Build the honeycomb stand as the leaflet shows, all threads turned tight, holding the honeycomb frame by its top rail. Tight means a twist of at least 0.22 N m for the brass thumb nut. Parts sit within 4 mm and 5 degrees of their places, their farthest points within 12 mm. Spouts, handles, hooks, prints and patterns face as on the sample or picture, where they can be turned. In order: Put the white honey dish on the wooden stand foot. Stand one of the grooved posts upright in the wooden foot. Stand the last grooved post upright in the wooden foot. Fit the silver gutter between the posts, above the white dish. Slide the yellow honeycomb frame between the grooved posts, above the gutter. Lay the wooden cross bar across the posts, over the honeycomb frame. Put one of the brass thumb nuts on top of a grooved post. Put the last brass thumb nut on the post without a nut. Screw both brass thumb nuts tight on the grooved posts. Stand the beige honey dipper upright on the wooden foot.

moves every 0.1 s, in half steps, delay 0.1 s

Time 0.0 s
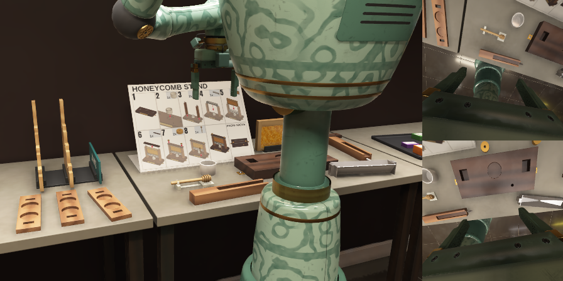C516 R571568583500600500588500547110e584517512 L502551537501600499588500548110e456498480

hold
L496498498500502500500
L482498496502510502500e476482500
L458496492504522504500e446458502
L430496482502532504500e418434497
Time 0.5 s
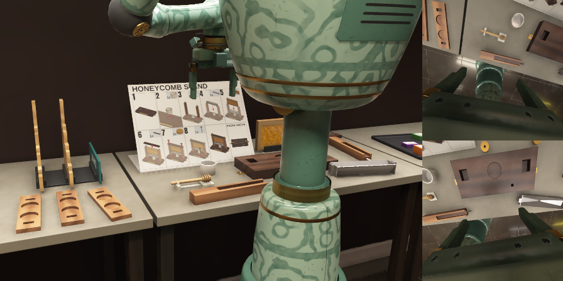C516 R571568583500600500588500547110e584517512 L498551536499600501591500540110e451494480

L408494469500536502500e404414487
L400492459498534500500e406404477
R500498498 L408488455496528498500e420408469
L428488458496520496500e442428468
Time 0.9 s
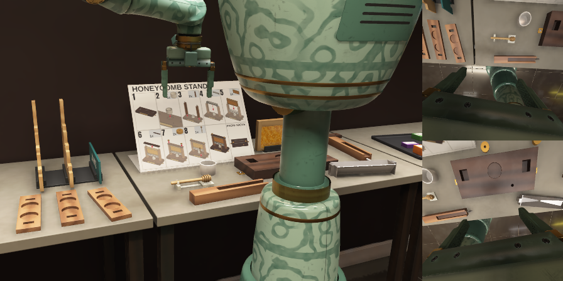C516 R570568583500600500588500547110e584517512 L478550528499600501598501517110e432476475

L456492472e466454478
L482498488
hold
hold
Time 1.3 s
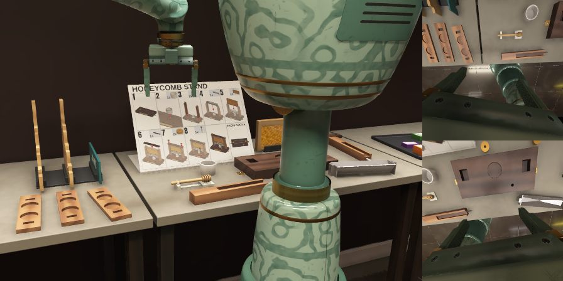C516 R570568583500600500588500547110e584517512 L472549525500600500599500513110e427470472

L502498500500502500500
hold
R502500500500498498500 L500498498500500500500
R508500504502492494500
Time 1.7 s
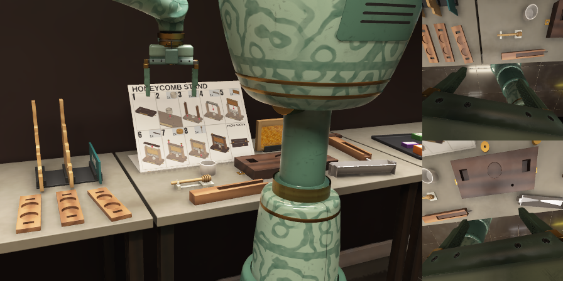C516 R571568583501600500588499548110e584517512 L472549525500600500599500513110e427470472

R516498508506486490500 L500500500
R524498510508478484500
R530498514508468478500e510504500
R536494520508458472500e510504500
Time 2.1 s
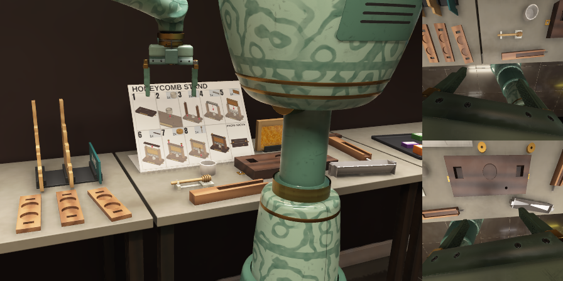C516 R575568585512599505578488561110e586518512 L472549525500600500599500513110e427470472

R542490526510452464500e516504500
R544484530510444458500e522502498
R544478534508436450500e524502498
R544468540508430442500e526502498
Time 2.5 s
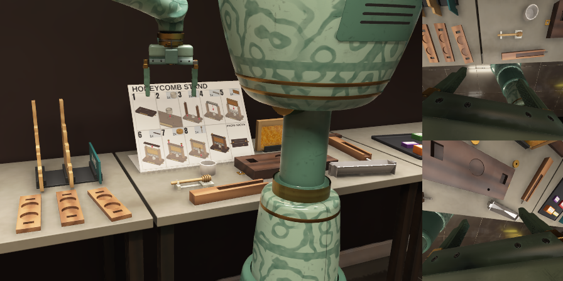C516 R584565591536591521540465585110e590518512 L472549525500600500599500513110e427470472

R540458544504424434500e530504498
R532448546499420426500e532504498
R518440546497416416500e536502496
R502432544493414406500e538500496
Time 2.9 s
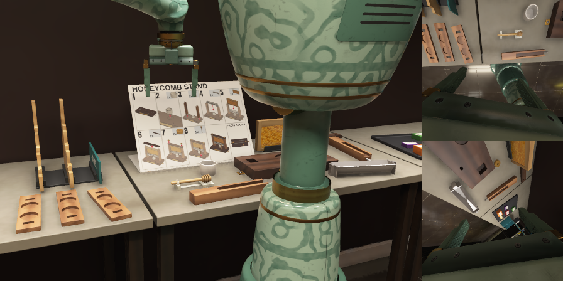C516 R591554601557565551465464586110e597519511 L472549525500600500599500513110e427470472

R484426538491414394500e540500496
R462422528491416384500
R436424516493418372500
R412430499495422362500
